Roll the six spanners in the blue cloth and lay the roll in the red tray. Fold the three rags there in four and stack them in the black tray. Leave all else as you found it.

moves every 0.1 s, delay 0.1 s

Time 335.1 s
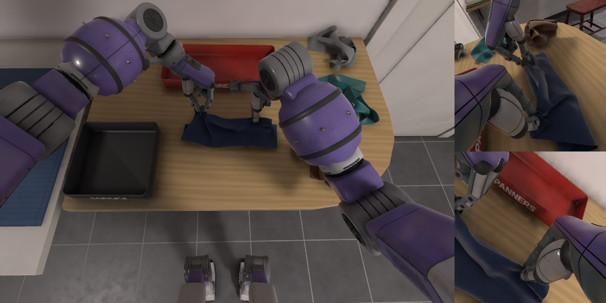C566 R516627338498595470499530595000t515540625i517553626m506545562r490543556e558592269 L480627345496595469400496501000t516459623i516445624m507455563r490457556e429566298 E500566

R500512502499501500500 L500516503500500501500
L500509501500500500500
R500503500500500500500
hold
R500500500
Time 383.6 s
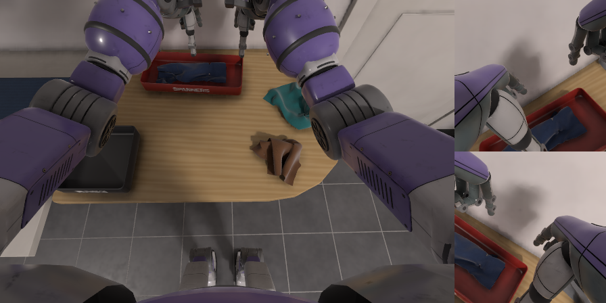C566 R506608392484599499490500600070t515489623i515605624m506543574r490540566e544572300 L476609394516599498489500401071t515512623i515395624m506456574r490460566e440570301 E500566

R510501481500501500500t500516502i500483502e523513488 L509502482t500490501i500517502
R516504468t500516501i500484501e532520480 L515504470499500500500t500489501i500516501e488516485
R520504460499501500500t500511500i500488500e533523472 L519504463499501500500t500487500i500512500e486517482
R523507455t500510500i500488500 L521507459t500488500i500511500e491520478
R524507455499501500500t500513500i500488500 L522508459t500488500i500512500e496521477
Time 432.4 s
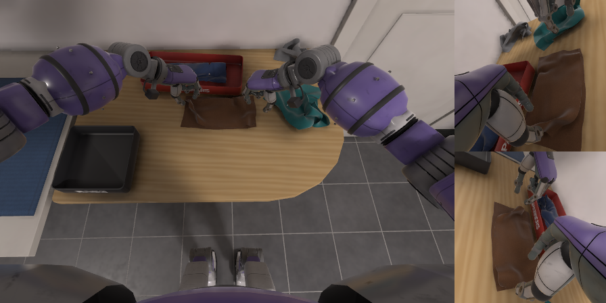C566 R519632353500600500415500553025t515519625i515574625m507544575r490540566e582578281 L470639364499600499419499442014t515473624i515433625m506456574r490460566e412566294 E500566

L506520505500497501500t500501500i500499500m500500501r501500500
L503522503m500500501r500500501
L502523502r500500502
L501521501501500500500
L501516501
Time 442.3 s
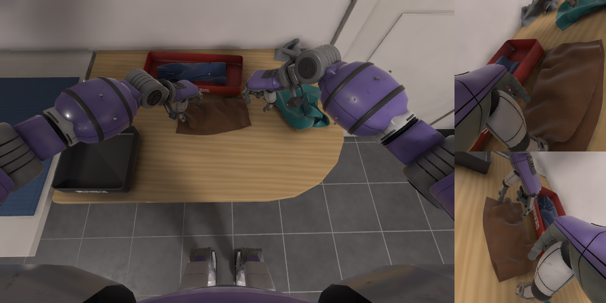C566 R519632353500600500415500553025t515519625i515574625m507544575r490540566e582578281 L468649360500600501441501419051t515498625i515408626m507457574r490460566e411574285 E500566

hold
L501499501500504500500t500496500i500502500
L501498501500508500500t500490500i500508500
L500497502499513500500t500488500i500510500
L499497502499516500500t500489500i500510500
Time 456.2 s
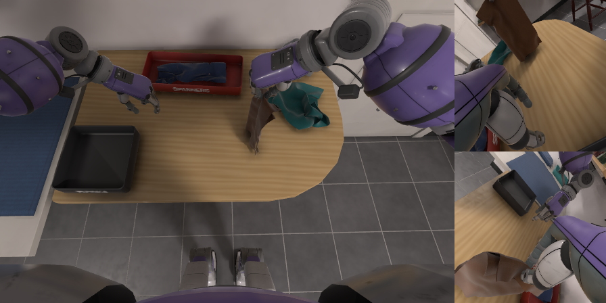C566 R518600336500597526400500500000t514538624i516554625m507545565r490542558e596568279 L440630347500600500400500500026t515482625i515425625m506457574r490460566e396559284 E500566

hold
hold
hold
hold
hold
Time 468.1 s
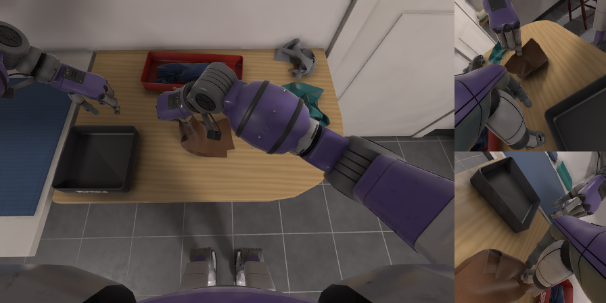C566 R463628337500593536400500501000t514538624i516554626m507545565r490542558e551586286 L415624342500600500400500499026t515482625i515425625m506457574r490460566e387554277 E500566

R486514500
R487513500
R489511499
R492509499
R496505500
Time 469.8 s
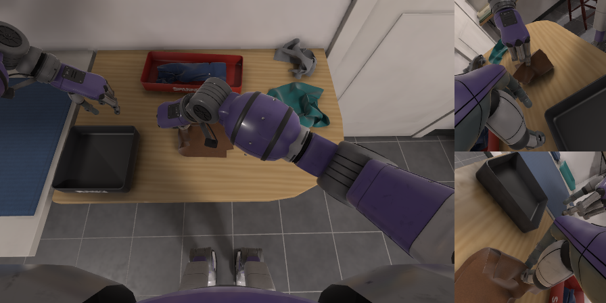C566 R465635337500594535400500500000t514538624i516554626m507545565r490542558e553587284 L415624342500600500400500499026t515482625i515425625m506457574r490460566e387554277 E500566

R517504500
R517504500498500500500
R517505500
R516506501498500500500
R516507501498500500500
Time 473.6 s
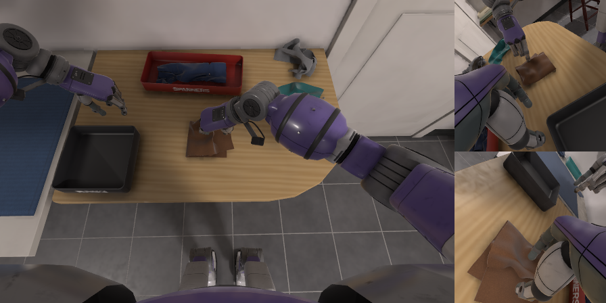C566 R490642336500598522400500500025t515519624i515574626m506543574r490540566e570584281 L423626342500600500400500499026t515482625i515425625m506457574r490460566e389556277 E500566

R516481500496505500500 L525507499
R521483500495507500500 L521507499
R527483500495509500500 L520507499
R532485500495509501500 L517506499
R535486500495510501500 L517506498
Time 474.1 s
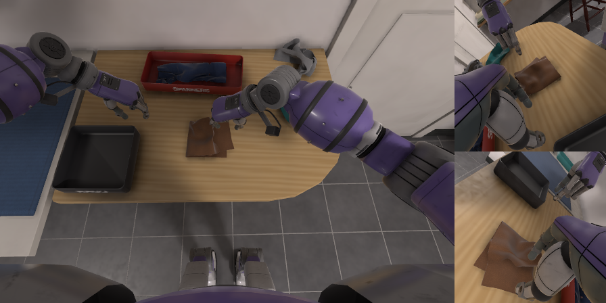C566 R502632336502599514401500514025t515519624i515574626m506543574r490540566e580580279 L436630342500600500400500500026t515482625i515425625m506457574r490460566e391559279 E500566

R536489500495510501500 L517506499
R534491500495510501500 L517507499
R533493502495511501500 L518507499
R533494502496512501500 L519507498
R534496502496512501500 L519507498
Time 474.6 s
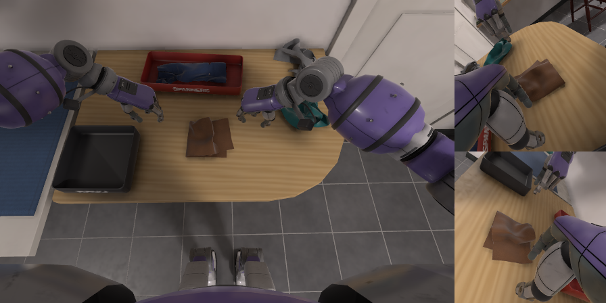C566 R519628336502600506405500531025t515519624i515574626m506543574r490540566e592576273 L444633341500600500400500500026t515482625i515425625m506457574r490460566e394562281 E500566

R533496503496511501500 L518507499
R528498503496509501500 L515505500
R520500503497507501500 L510504500
R510500502 L506502500
hold
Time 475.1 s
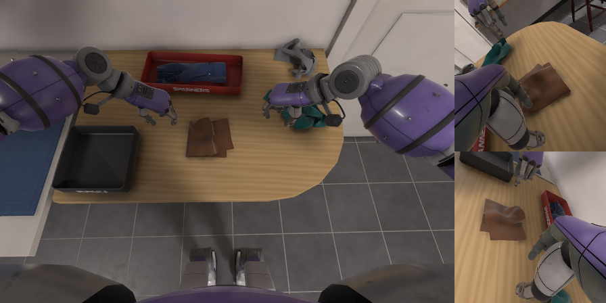C566 R533626337500600499411500546025t515519624i515574626m506543574r490540566e598572269 L452636340500600500400500500026t515482625i515425625m506457574r490460566e397564282 E500566

hold
hold
L506501499t500494500i500504501
L513503498
L520506497500501500500i500504500
L524508496t500497499i500504499e509505506
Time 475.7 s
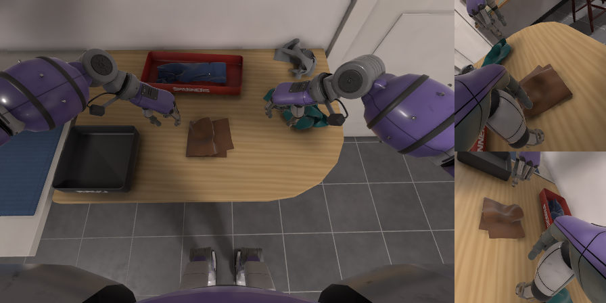C566 R533626337500600499411500546025t515519624i515574626m506543574r490540566e598572269 L455637340500600500400500500020t515477625i515428626m506457574r490460566e399565283 E500566

L523511496500502500500t501492498i501509498m500500498r500500498e510506506
L519513498t500498500i500503500m501500500r500500499e511507505
L515515499t500494499i500507499m500500499r500500499
L511516499t499504501i499497501m500500501r500500501
L507520499500501500500
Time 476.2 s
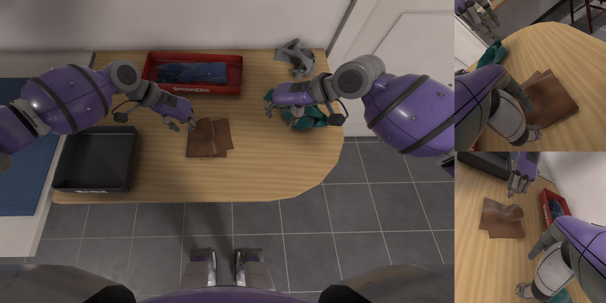C566 R533626337500600499411500546025t515519624i515574626m506543574r490540566e598572269 L466643338500600500400500502009t515470623i516436625m506457573r490460565e405569285 E500566

L505522499
L503520499
L501516500
L501509500
hold
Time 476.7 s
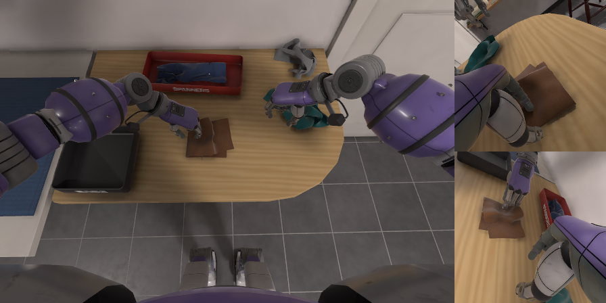C566 R533626337500600499411500546025t515519624i515574626m506543574r490540566e598572269 L468653338501600500400501503016t515475624i515431626m506457574r490460566e410573286 E500566

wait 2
Li500499500
L500501500
L500502500
L500503500
hold
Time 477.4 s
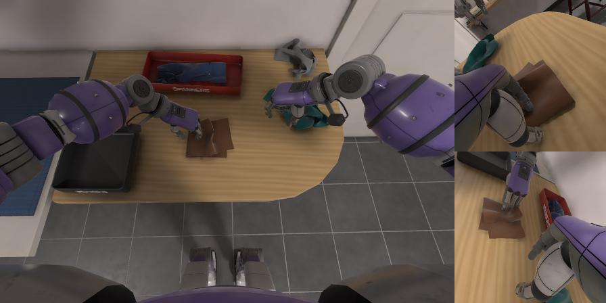C566 R533626337500600499411500546025t515519624i515574626m506543574r490540566e598572269 L468654338501600500400501503016t515475624i515431625m506457574r490460566e411574286 E500566

Li499499500
R500500500
Li499498500
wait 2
L500502500t500495500i500504500
L501502500i501509501
Lt501495500
L500503500t500496500i500506500
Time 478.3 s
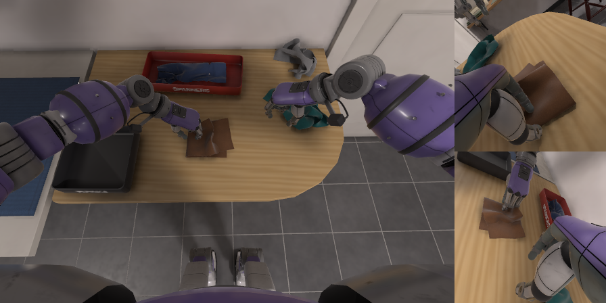C566 R533626337500600499411500546025t515519624i515574626m506543574r490540566e598572269 L469654338501600500400501503008t515470624i515437626m506457574r490460566e411574286 E500566

L500503500t500496500i500504499
L500503500t500500499i501504499
L500503500t501494498i502510497m500500499r500500499
L500503500t501486495i503518494m500500497r500500497
L501502500t502478492i504524490
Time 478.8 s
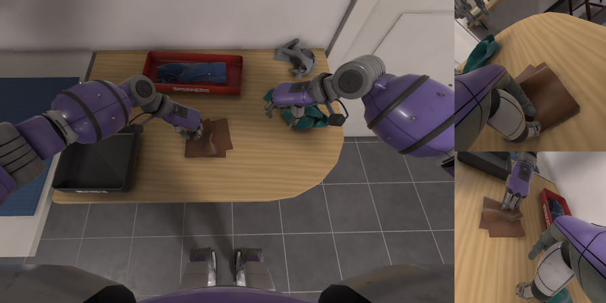C566 R533626337500600499411500546025t515519624i515574626m506543574r490540566e598572269 L469654338501600500400501503000t516460622i517451622m506457572r490460564e412574286 E500566

L501501500t503477490i505522488m500500497r500500497
L501501500t502482492i503517491m500500497r500500497
L501501500t503486494i503513494m500500497
Lt502491497i501508497m500500497r500500497
Lt502495499i501505499m500500497
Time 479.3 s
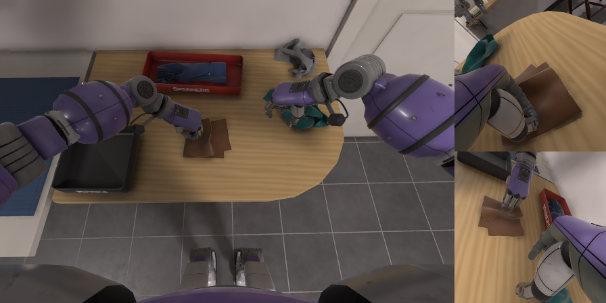C566 R533626337500600499411500546025t515519624i515574626m506543574r490540566e599572269 L470654338500600500400500503000t515461622i517451623m506457567r490460559e412574286 E500566

Lt501497500i500502500m500500497r500499497
Lt501498500i500501500m500500497
Lt502493498i501505498m500499498r500499499
R500500500 Lt502490497i502508497r500499499
L499501500m500499499
Lr500499499
Lt501490497i500509496
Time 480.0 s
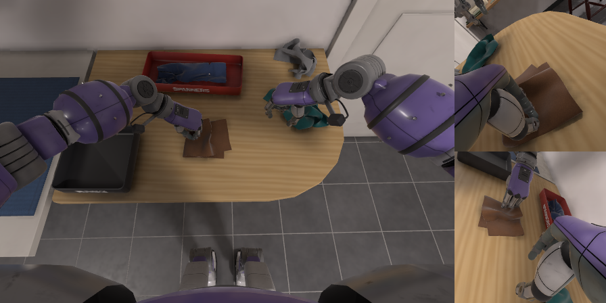C566 R533626337500600499411500546025t515519624i515574626m506543574r490540566e599572269 L470654338500600500400500503000t515461623i518451624m506455563r490457556e412574286 E500566

L500501499m500500499
hold
hold
L499493500
L498486500
L497483501t502489496
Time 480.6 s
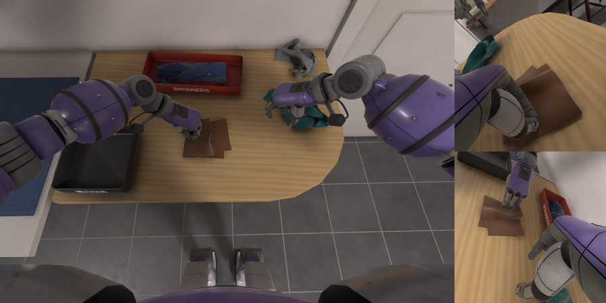C566 R533626337500600499411500546025t515519624i515574626m506543574r490540566e599572269 L469650338500600500400500503000t514461623i517451624m506455563r490457556e410573286 E500566

L498484500
L499489500t501498501i500499501m500501512r500503510
hold
Lt501497501i500500501
L500500500t501498500i500501500
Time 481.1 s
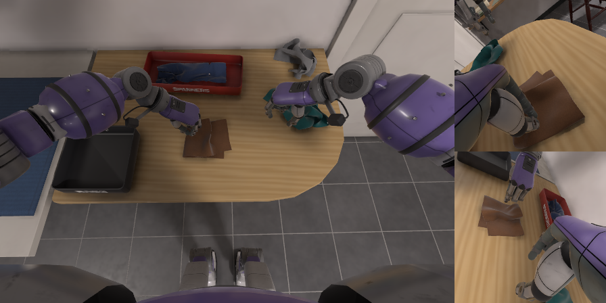C566 R533626337500600499411500546025t515519624i515574626m506543574r490540566e599572269 L469647338500600500400500503000t514460625i517448626m506456574r490460566e407571285 E500566

L500495499t501495498i500505498m500500498r500499499
L500489498t501494498i501506498m500500497r500500497
L499480497t501495499i500500501r500499498
L498474495500499500500t501494499i500499500
L496471493t501491498i500504498r500500501
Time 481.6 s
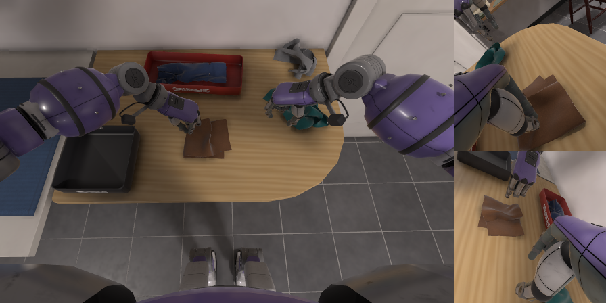C566 R533626337500600499411500546025t515519624i515574626m506543574r490540566e599572269 L468638336500600500400500502000t514459625i517448626m506456572r490459563e403568284 E500566

L496473492i501506498m500500499r500500499
L495476493t501494498i501505498m500500498r500500498
L494478493499499500500m500500498
L491480491m500500498r500500498
L487481490i501505499
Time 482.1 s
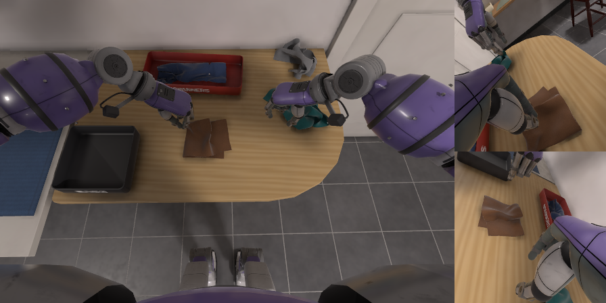C566 R533626337500600499411500546025t515519624i515574626m506543574r490540566e599572269 L464625332500600500400500501000t514458624i517448625m506456569r490459561e395562281 E500566

L483483490500500500500
L480484490t501496498
L476486489
L473487489
L475490490
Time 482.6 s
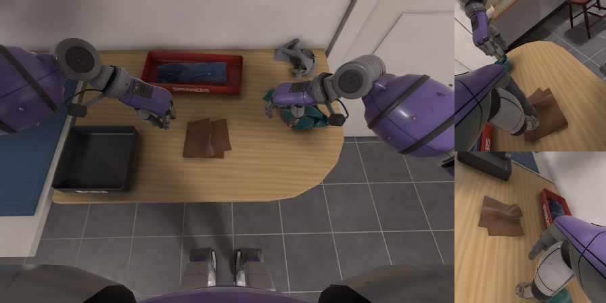C566 R533626337500600499411500546025t515519624i515574626m506543574r490540566e599572269 L454618327500600500400500501000t514459624i517448626m506456569r490459561e386555273 E500566

L481493492500499500500i501504499
L488497495e492490493
hold
Li500503499
hold
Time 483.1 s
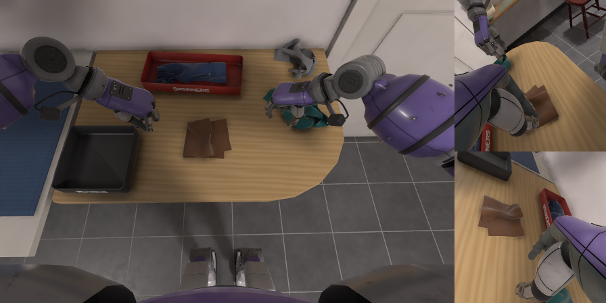C566 R533626337500600499411500546025t515519624i515574626m506543574r490540566e599572269 L448616325500600500400500500000t514460624i517449626m506456569r490459561e382551270 E500566

hold
L504502502t501499499i500499500r500500501
L511506505500501500500t501510500i499488501m500500503r500500503
L518511509t501519500i498477501m500500505r500500505
L524516512500501500500t500519500i498478500m500500505
L525519512500501499500t500512500i499487499m500500502
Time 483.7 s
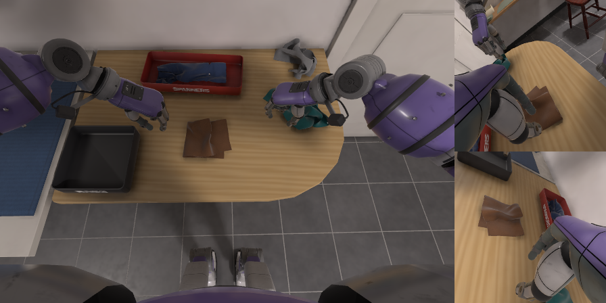C566 R533626337500600499411500546025t515519624i515574626m506543574r490540566e599572269 L455621328500600500400500501018t515476624i516430626m506456573r490459565e388556275 E500566

L524521511500501499500m500500501
L522522510500501500500t500501500
L519522510500501500500
L517523509t500499500i499501500
L515526508500501500500
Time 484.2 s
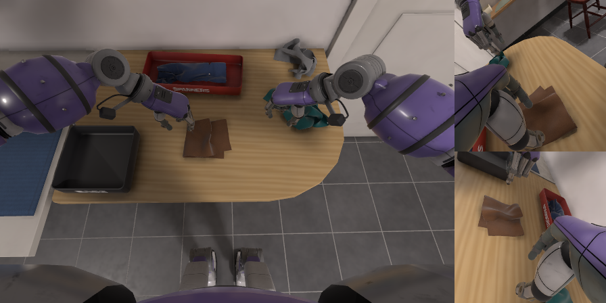C566 R533626337500600499411500546025t515519624i515574626m506543574r490540566e599572269 L467634334501600499400501503024t515480624i515426626m506456574r490459566e399565282 E500566

L512526507501502500500i500501500
L509526506
L507528505
L506529505500500500500i500501500
L504526503
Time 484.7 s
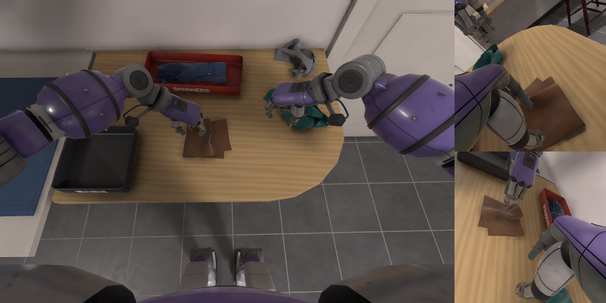C566 R533626337500600499411500546025t515519624i515574626m506543574r490540566e599572269 L471647337501600499400501505024t515480624i515426626m506456574r490459566e409572285 E500566

L502520502
L501512501
hold
hold
hold
hold
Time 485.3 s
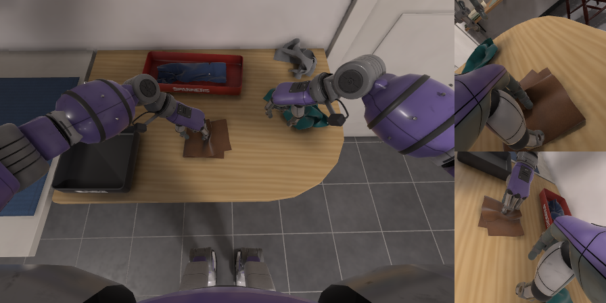C566 R533626337500600499411500546025t515519624i515574626m506543574r490540566e599572269 L472653337501600499400501505023t515480624i515427626m506456574r490459566e412575286 E500566

L500502500
L500503500
L500504500
L500504500t500499500
L500504500
hold
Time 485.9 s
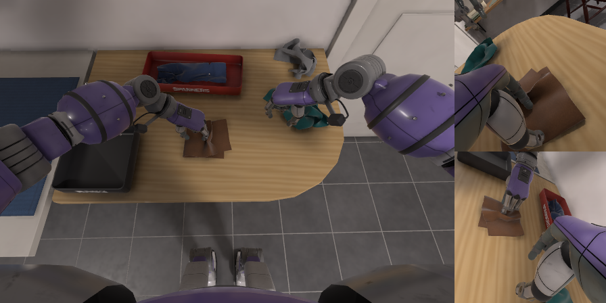C566 R533626337500600499411500546025t515519624i515574626m506543574r490540566e599572269 L472654338501600500400502505023t515480624i515427626m506456574r490459566e413575286 E500566

hold
Li499499500
L498504500500500500500
hold
L499503500500500500500
L499503500
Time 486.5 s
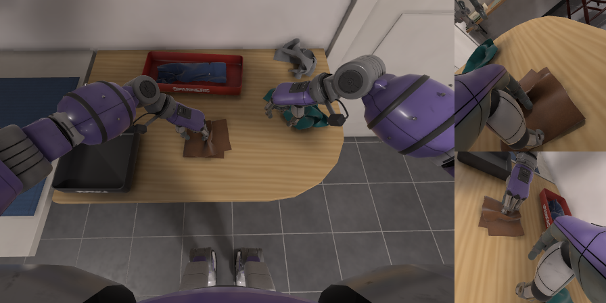C566 R533626337500600499411500546025t515519624i515574626m506543574r490540566e599572269 L472654337503600499400503506022t515479624i515428625m506456574r490459566e413575286 E500566

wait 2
Lt500496500i500504500
L500503500t500491500i500509500
Lt500489500i500512500
L500504500t500492500i500509500
L500504500t501489498i502512497m500500499r500500499
